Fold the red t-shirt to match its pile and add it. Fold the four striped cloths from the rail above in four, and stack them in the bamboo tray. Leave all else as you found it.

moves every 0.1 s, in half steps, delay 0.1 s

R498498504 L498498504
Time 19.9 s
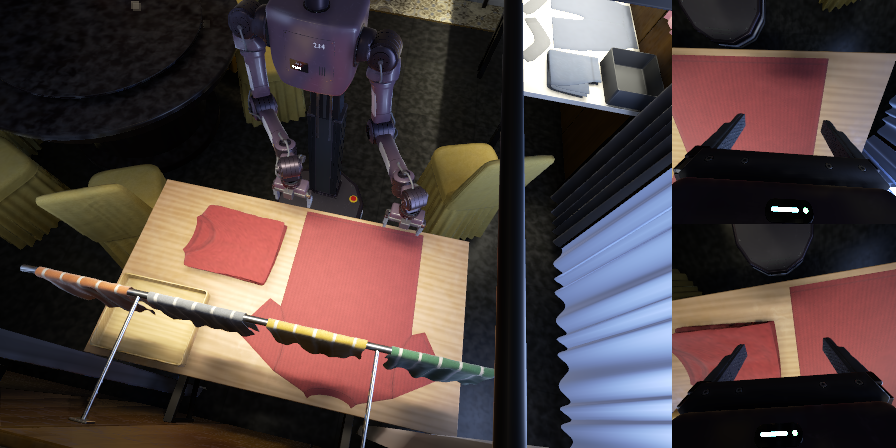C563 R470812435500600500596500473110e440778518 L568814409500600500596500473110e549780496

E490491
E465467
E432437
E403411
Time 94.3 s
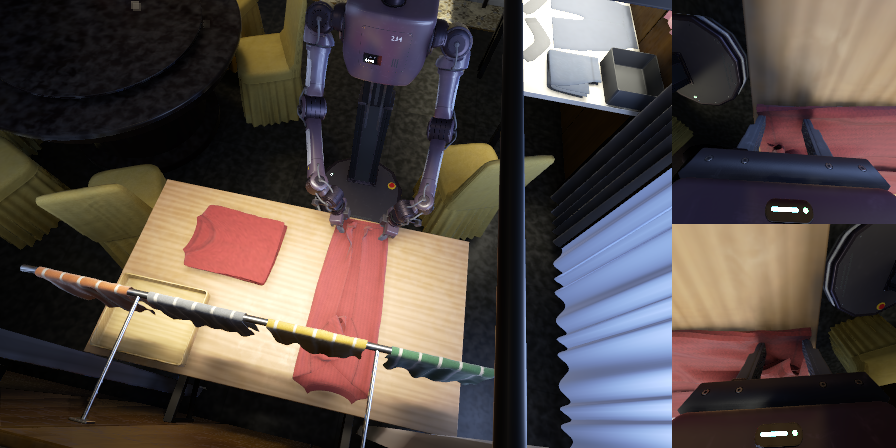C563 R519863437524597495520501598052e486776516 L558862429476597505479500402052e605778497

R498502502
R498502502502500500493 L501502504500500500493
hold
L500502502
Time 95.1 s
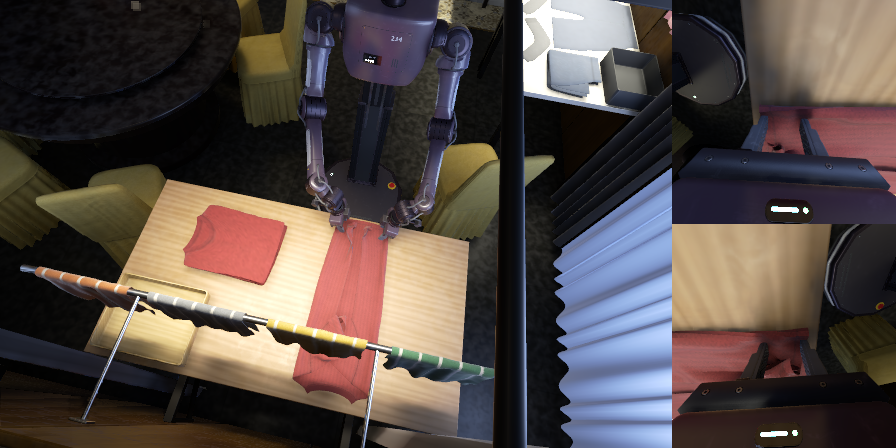C563 R519863436524597495520500598045e486775515 L558863429476597505479500402045e605778496

hold
L501502506500500498495
hold
L501502504
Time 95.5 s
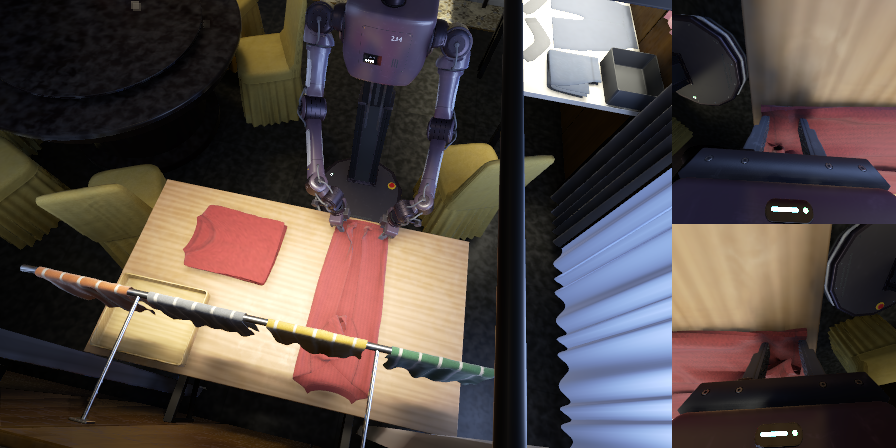C563 R519863436524597495520500598041e486775515 L558863429476597505479500402041e605779497

hold
hold
R499502506500502500495 L501502504500500500495
hold
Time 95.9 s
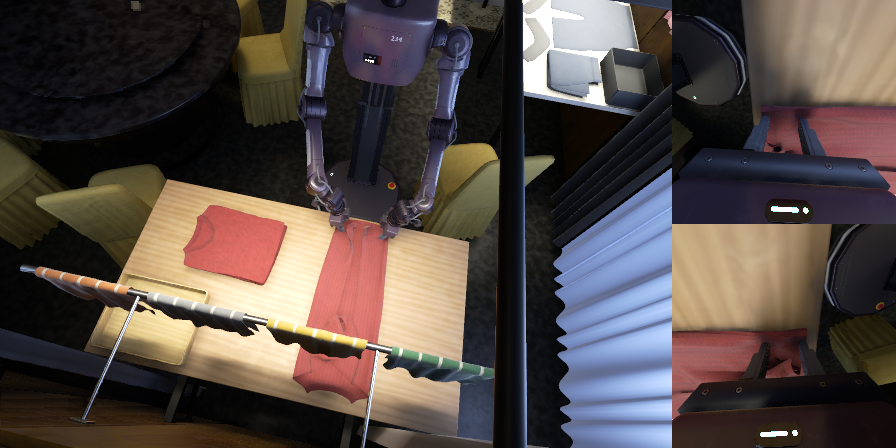C563 R519863436524597495521500598041e486775515 L558863429476597505479500402037e605779497

hold
hold
R499502504500500500495 L501502504500500500494
hold
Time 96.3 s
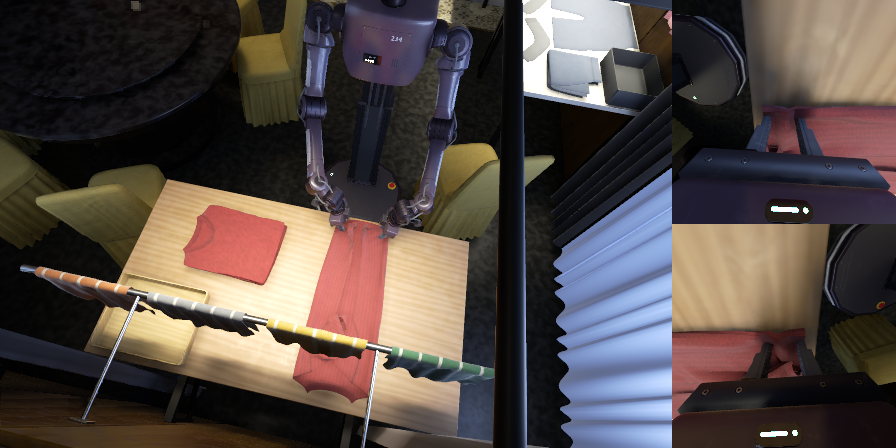C563 R519863437524597495521500598032e486776515 L558863429476597505479500402031e605779497

R499502504500500500494 L501502504502500500496
hold
hold
hold
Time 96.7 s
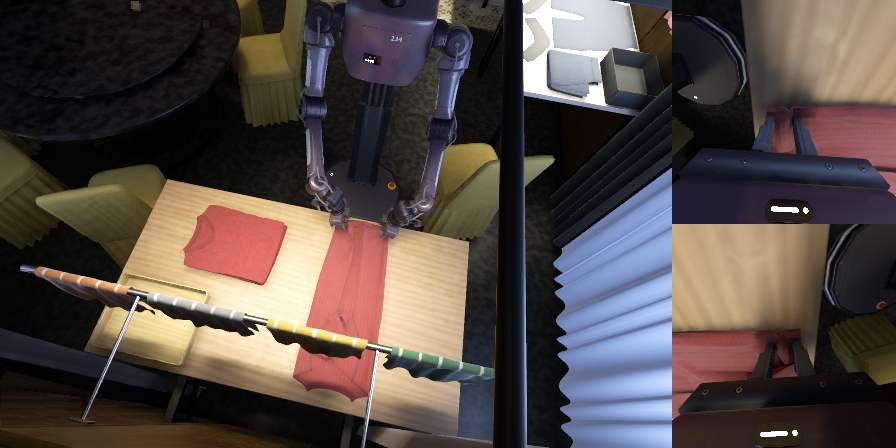C563 R519863437524597495521500598026e486776515 L558863429476597506479500402027e605778496

R499502504500500502496 L501502504500498500494
hold
R499502504500500500500 L501502504500500500500
hold
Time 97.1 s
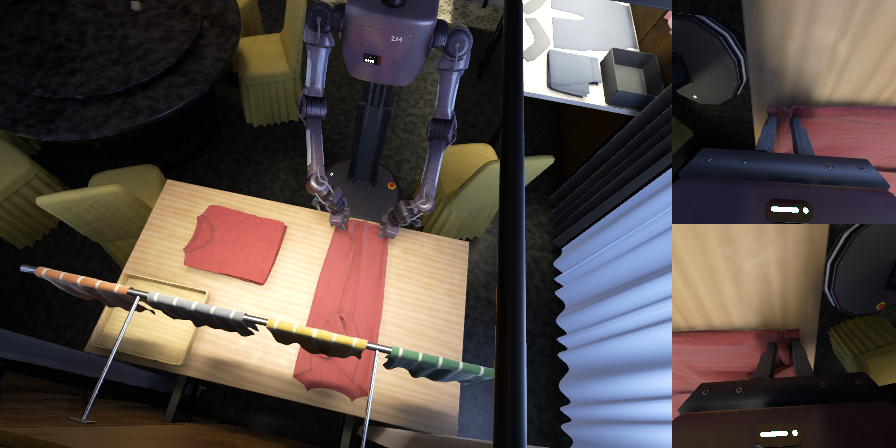C563 R519863437523597495521500598022e486776515 L558863429476597505479500402021e605778496

R499502504500500500494 L501502504500500500495
hold
hold
hold
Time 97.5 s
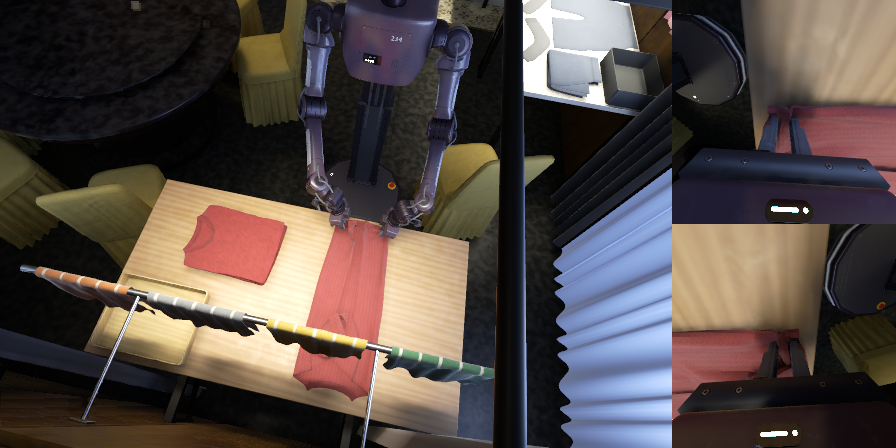C563 R519863437524597495521500598017e486776516 L558863429476597505479500402017e605778496

R499502504500500500495 L501502506500500500495
hold
hold
hold
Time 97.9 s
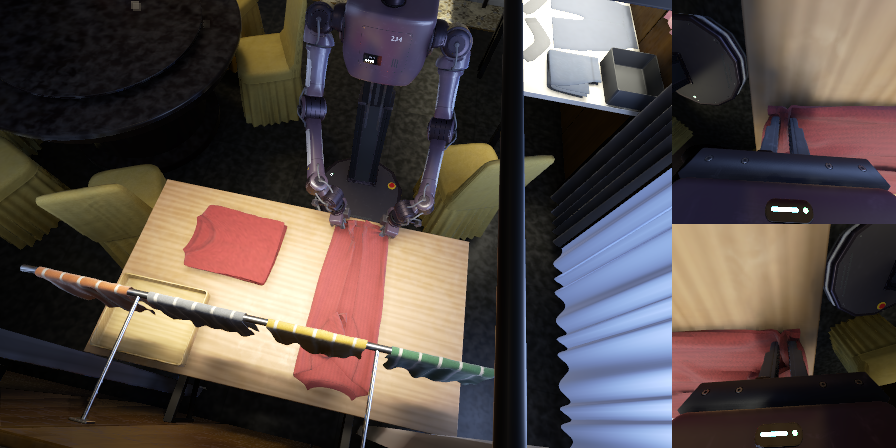C563 R519863436524597495521500598013e486776516 L558863429476597505479500402013e605779497

R499502504500500500494 L501502504500500500494
R499502504500500500494 L501502504500500500494
hold
hold
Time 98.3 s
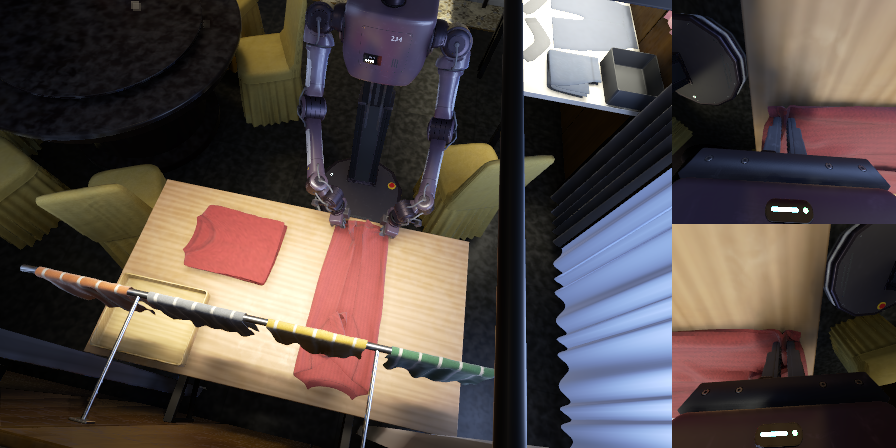C563 R519863436524597494521501598008e486776516 L558863429475597505479500402008e605779497

hold
hold
hold
hold
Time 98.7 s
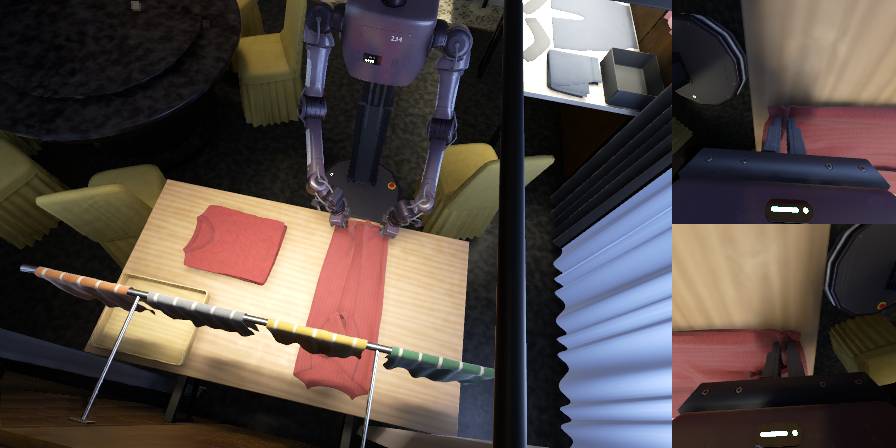C563 R519863436524597494521501598008e486776516 L558863429475597505479500402008e605779497

hold
hold
hold
hold
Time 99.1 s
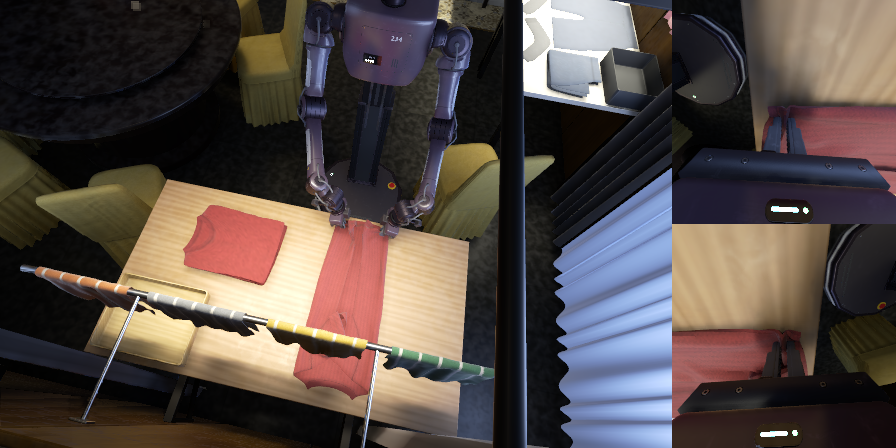C563 R519863436524597494521501598008e486776516 L558863429475597505479500402008e605779497

hold
hold
hold
hold
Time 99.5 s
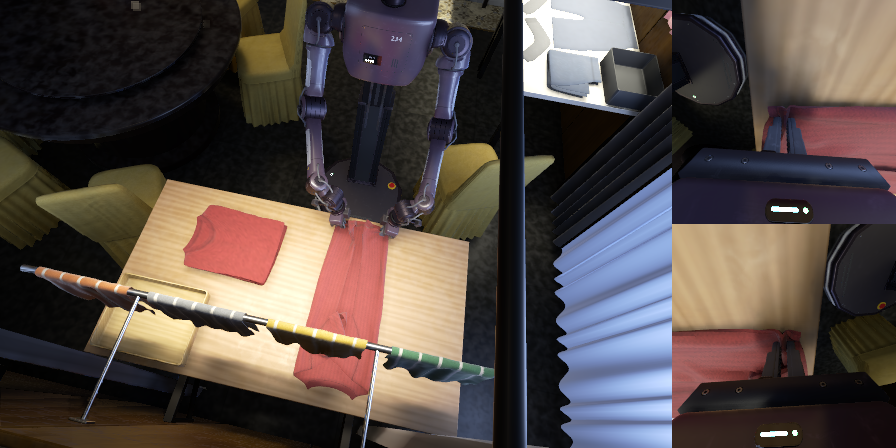C563 R519863436524597494521501598008e486776516 L558863429475597505479500402008e605779497

hold
hold
hold
hold
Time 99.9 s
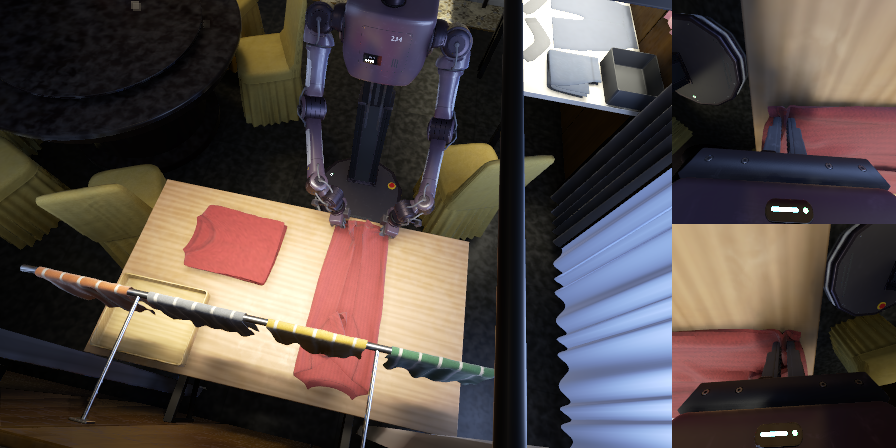C563 R519863436524597494521501598008e486776516 L558863429475597505479500402008e605779497

hold
hold
hold
hold
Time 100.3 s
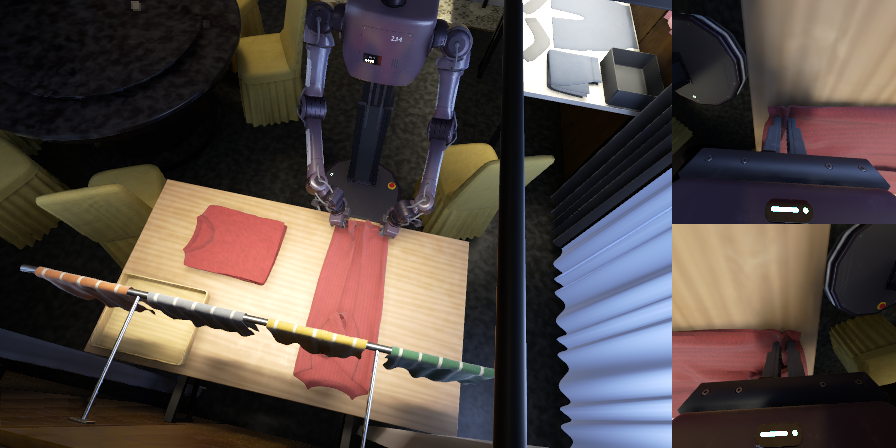C563 R519863436524597494521501598008e486776516 L558863429475597505479500402008e605779497

hold
hold
hold
hold
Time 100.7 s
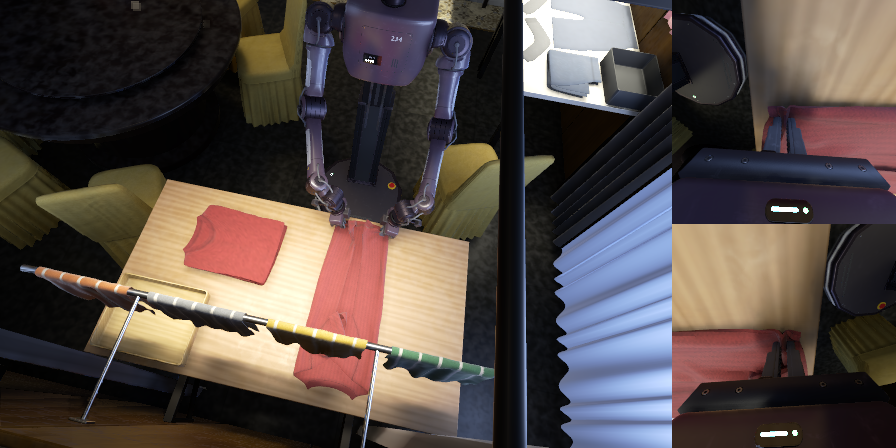C563 R519863436524597494521501598008e486776516 L558863429475597505479500402008e605779497

hold
hold
hold
hold
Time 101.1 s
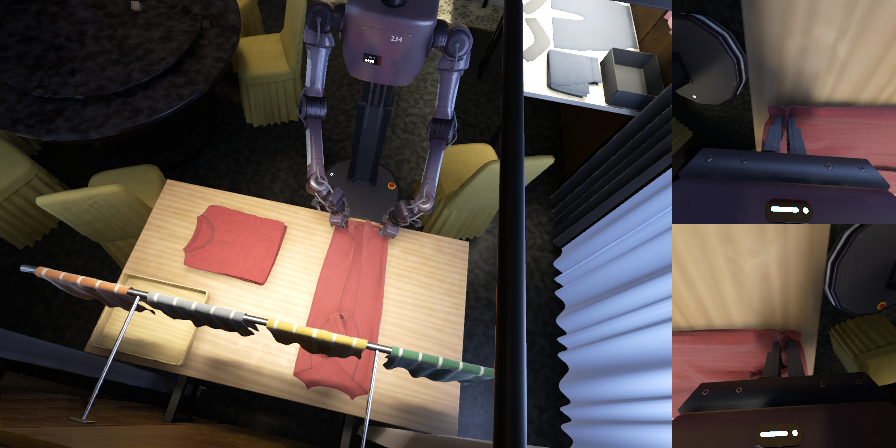C563 R519863436524597494521501598008e486776516 L558863429475597505479500402008e605779497

hold
hold
hold
hold
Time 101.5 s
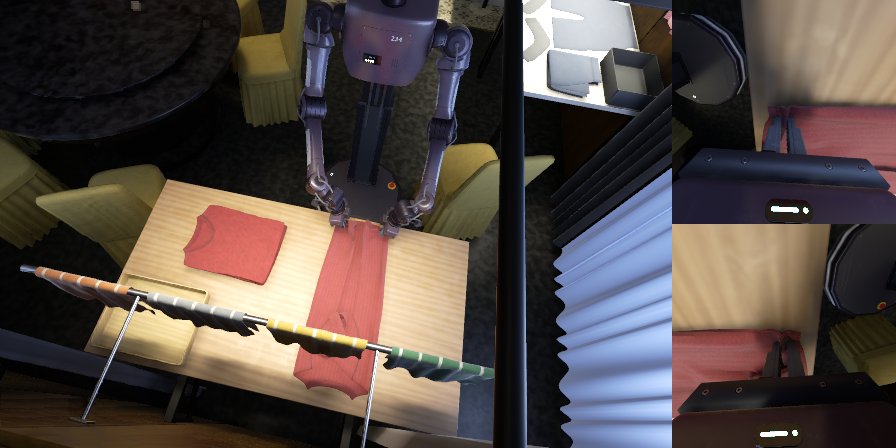C563 R519863436524597494521501598008e486776516 L558863429475597505479500402008e605779497

hold
hold
hold
hold
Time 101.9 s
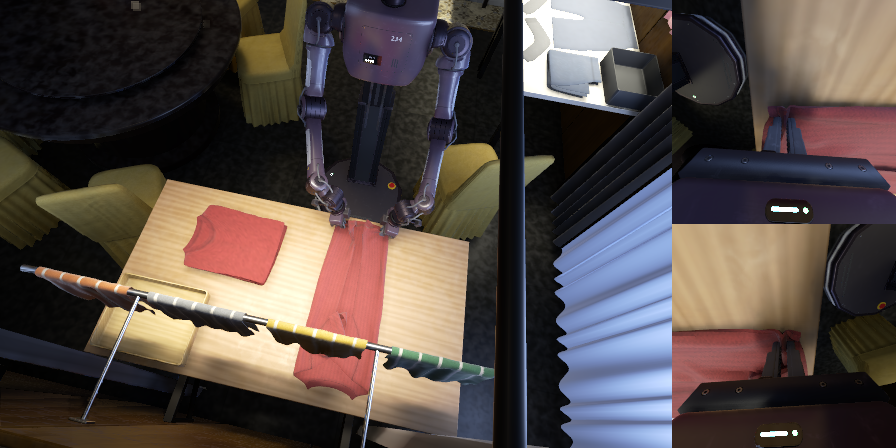C563 R519863436524597494521501598008e486776516 L558863429475597505479500402008e605779497

hold
hold
hold
hold
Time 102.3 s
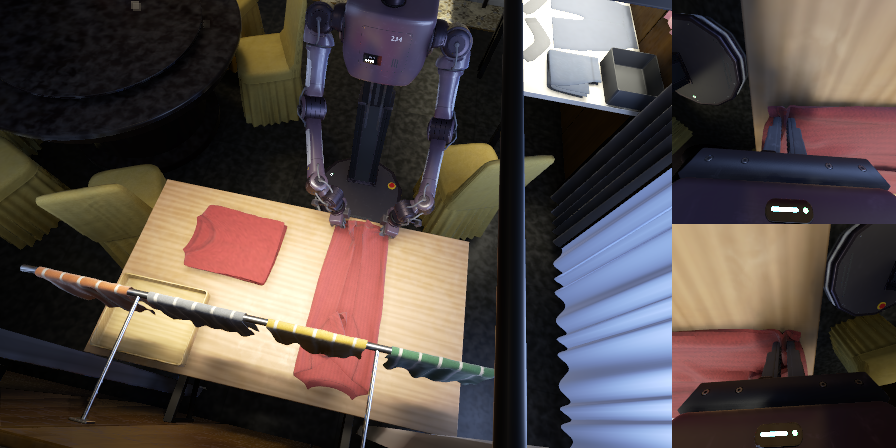C563 R519863436524597494521501598008e486776516 L558863429475597505479500402008e605779497

hold
hold
hold
hold
